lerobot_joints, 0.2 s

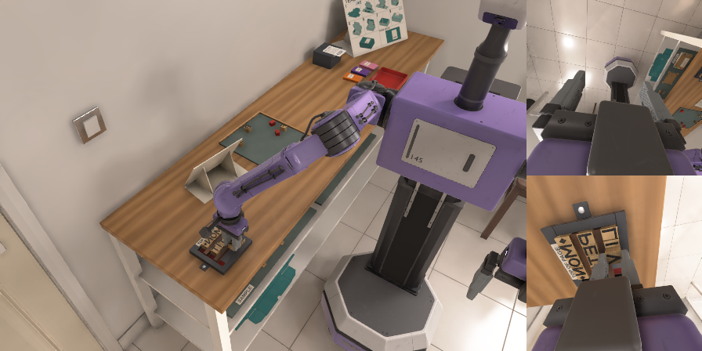R joints 110 -9 -41 89 77 -56 136, 501 -433 53, 0 0 -100, 2 100 0, 24. L joints 146 8 26 56 19 -117 55, 573 191 469, 0 0 -100, 0 -100 0, 94. Torso joints 780. Base. Camera 1018 36 1033, -58 -40 -71, -57 82 0
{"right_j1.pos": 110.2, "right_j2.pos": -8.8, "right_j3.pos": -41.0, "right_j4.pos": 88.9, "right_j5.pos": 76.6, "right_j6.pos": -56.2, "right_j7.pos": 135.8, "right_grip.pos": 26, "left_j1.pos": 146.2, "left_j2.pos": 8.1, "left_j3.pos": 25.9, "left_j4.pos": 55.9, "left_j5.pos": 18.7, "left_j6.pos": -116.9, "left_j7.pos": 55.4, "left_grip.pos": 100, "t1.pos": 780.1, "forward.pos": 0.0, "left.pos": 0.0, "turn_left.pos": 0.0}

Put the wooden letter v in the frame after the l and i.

{"right_j1.pos": 109.8, "right_j2.pos": -8.6, "right_j3.pos": -40.8, "right_j4.pos": 88.8, "right_j5.pos": 76.8, "right_j6.pos": -55.7, "right_j7.pos": 135.4, "right_grip.pos": 21, "left_j1.pos": 146.2, "left_j2.pos": 8.1, "left_j3.pos": 25.9, "left_j4.pos": 56.0, "left_j5.pos": 18.6, "left_j6.pos": -116.8, "left_j7.pos": 55.4, "left_grip.pos": 100, "t1.pos": 780.1, "forward.pos": 0.0, "left.pos": 0.0, "turn_left.pos": 0.0}
